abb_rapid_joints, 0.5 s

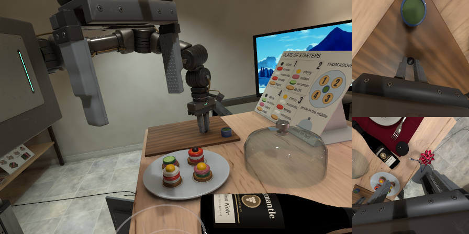R joints 137 31 -115 122 -69 34 -141, 431 -213 305, 0 0 -100, -64 -77 0, 110. L joints 97 37 -123 83 -63 9 82, 571 359 27, 0 0 -100, -81 -58 0, 19. Torso joints 803. Base. Camera 464 -451 349, 0 95 -30, 99 -5 -15
T_ROB_R: MoveAbsJ [136.9,30.6,-114.7,122.0,-69.4,34.1,-141.0], vmax, fine, tool0;
T_ROB_R: g_MoveTo 110.0;
T_ROB_L: MoveAbsJ [97.4,37.3,-122.5,83.5,-62.6,8.8,82.1], vmax, fine, tool0;
T_ROB_L: g_MoveTo 18.9;
Set_torso [802.7];
Set_base [0.0,0.0,0.0];

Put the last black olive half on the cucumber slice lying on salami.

T_ROB_R: MoveAbsJ [137.1,30.7,-114.7,122.0,-69.5,34.3,-141.1], vmax, fine, tool0;
T_ROB_L: MoveAbsJ [100.9,37.5,-122.2,90.5,-64.3,8.3,87.9], vmax, fine, tool0;
T_ROB_L: g_MoveTo 16.2;
Set_torso [801.3];
Set_base [0.1,0.0,0.0];
